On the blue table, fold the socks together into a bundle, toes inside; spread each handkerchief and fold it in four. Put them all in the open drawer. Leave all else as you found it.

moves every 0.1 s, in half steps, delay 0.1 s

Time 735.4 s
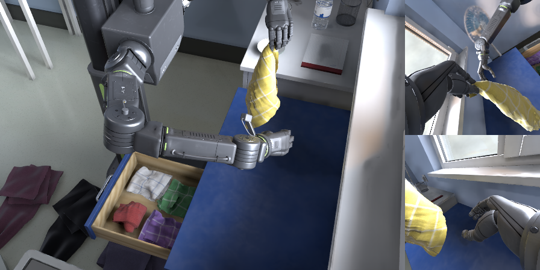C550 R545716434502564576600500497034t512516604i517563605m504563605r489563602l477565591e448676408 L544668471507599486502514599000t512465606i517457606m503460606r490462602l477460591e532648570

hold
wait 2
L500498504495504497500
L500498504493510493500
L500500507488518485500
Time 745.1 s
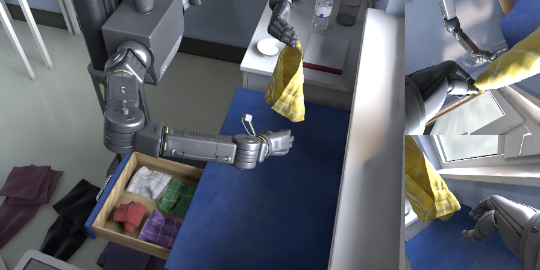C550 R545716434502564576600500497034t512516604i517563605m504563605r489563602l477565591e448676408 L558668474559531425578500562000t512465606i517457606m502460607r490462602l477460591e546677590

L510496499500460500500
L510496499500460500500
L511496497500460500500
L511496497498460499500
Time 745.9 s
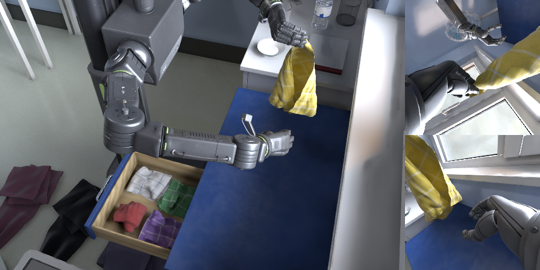C550 R545716434502564576600500497034t512516604i517563605m504563605r489563602l477565591e448676408 L563668473586531459544499590000t512465606i517457606m502460607r490462602l477460591e543666585

L511496497498458499500
L511496497500458500500
L511496497500460500500
L510496499500460500500
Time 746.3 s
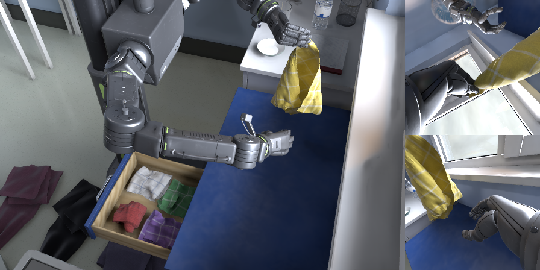C550 R545716434502564576600500497034t512516604i517563605m504563605r489563602l477565591e448677408 L565668473593531480521500598000t512465606i517457606m502460607r490462602l477460591e541663578

L510498499500460500500
L511498497500460500500e475470445
L511498497500460500500e466460444
L511496497498460499500e459454444
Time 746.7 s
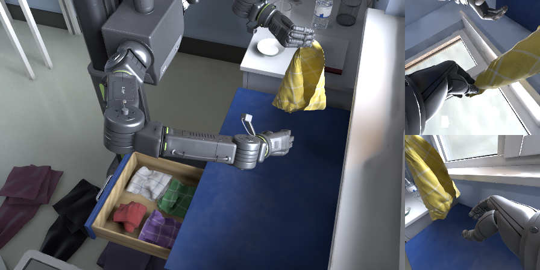C550 R545716434502564576600500497034t512516604i517563605m504563605r489563602l477565591e448676408 L568668473595531501499500600000t512464606i517457606m502460607r490462602l477460591e539659569

L510496499498460499500e455456444
L512496500498460499500e452460440
L512498500500460500500e452466437
L513498498500460500500e454476434
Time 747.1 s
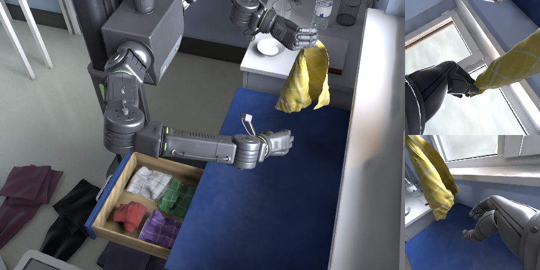C550 R545716434502564576600500497034t512516604i517563605m504563605r489563602l477565591e448677408 L570668473592531523476500597000t512464606i517457606m502460607r490462602l477460591e532652560

L513498498500460500500e448478433
L512496500501460498500e440478433
L509496501501466498500e443480439
L506496501498474499500e454488453
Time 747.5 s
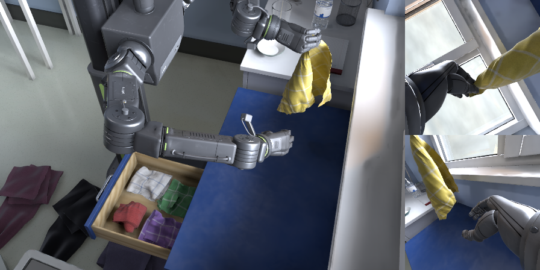C550 R545716434502564576600500497034t512516604i517563605m504563605r489563602l477565591e448676408 L572668473585531543455500589000t512464605i517456606m502460607r490462602l477460591e523647550

L503496502
hold
L500498504500498500500
hold
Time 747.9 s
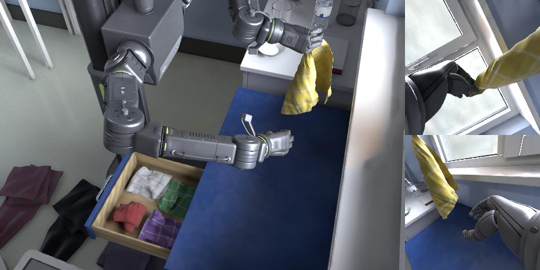C550 R545716434502564576600500497034t512516604i517563605m504563605r489563602l477565591e448676408 L573667473579531552445501583000t512464605i517456606m502460607r490462602l477460591e517645544

hold
hold
hold
hold
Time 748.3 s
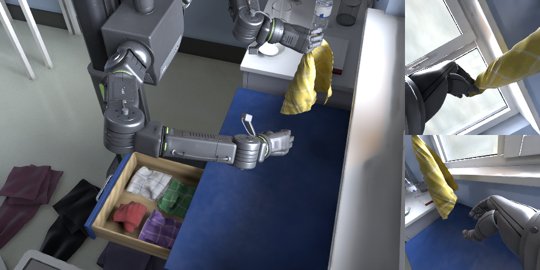C550 R545716434502564576600500497034t512516604i517563605m504563605r489563602l477565591e448676408 L573667473579531553445500583000t512464605i517456606m502460607r490462602l477460591e517645544

hold
hold
hold
hold
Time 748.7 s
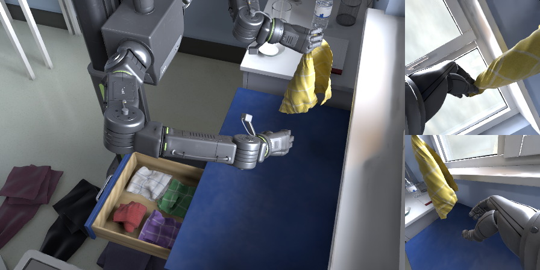C550 R545716434502564576600500497034t512516604i517563605m504563605r489563602l477565591e448676408 L573667473579531553445500583000t512464605i517456606m502460607r490462602l477460591e517645544

hold
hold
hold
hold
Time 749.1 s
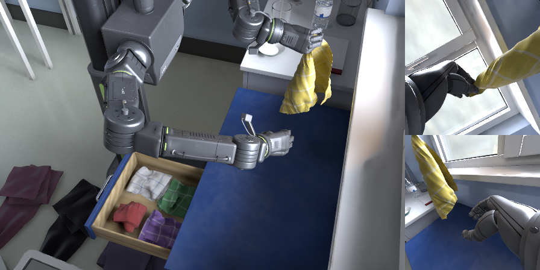C550 R545716434502564576600500497034t512516604i517563605m504563605r489563602l477565591e448676408 L573667473579531553445500583000t512464605i517456606m502460607r490462602l477460591e517645544

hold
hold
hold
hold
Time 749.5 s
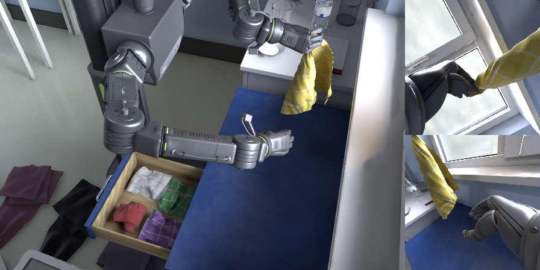C550 R545716434502564576600500497034t512516604i517563605m504563605r489563602l477565591e448676408 L573667473579531553445500583000t512464605i517456606m502460607r490462602l477460591e517645544

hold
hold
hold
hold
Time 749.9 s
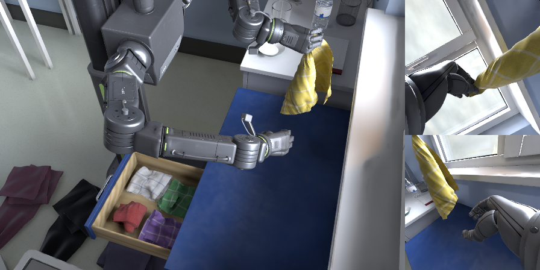C550 R545716434502564576600500497034t512516604i517563605m504563605r489563602l477565591e448676408 L573667473579531553445500583000t512464605i517456606m502460607r490462602l477460591e517645544

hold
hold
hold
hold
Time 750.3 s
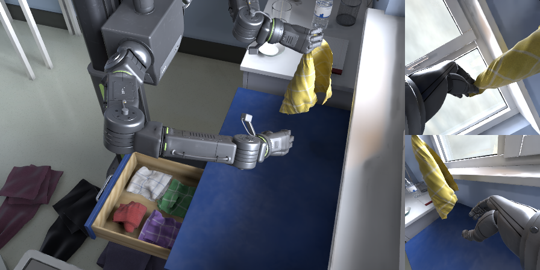C550 R545716434502564576600500497034t512516604i517563605m504563605r489563602l477565591e448676408 L573667473579531553445500583000t512464605i517456606m502460607r490462602l477460591e517645544

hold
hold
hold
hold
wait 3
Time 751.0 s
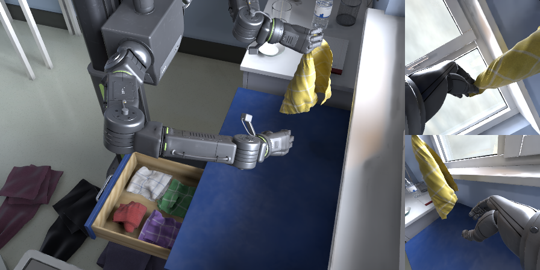C550 R545716434502564576600500497034t512516604i517563605m504563605r489563602l477565591e448676408 L573667473579531553445500583000t512464605i517456606m502460607r490462602l477460591e517645544

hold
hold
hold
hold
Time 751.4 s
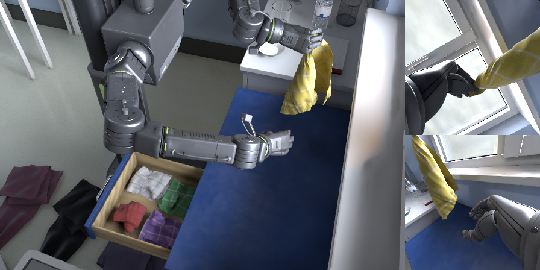C550 R545716434502564576600500497034t512516604i517563605m504563605r489563602l477565591e448676408 L573667473579531553445500583000t512464605i517456606m502460607r490462602l477460591e517645544

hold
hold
R497498501
R494494494500502500500
R489490479498506499500
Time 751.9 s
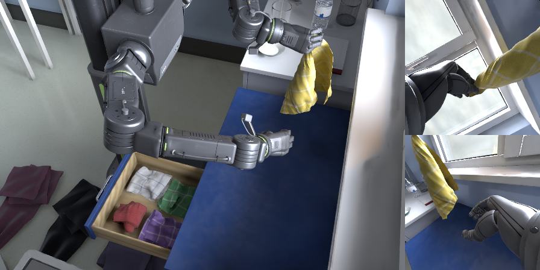C550 R545716434502564576600500497034t512516604i517563605m504563605r489563602l477565591e448676408 L573667473579531553445500583000t512464605i517456606m502460607r490462602l477460591e517645544

R483482459497512498500
R474478439496518500500e464496497
R463472419497524498500e450496497
R453470405498530499500e438500497
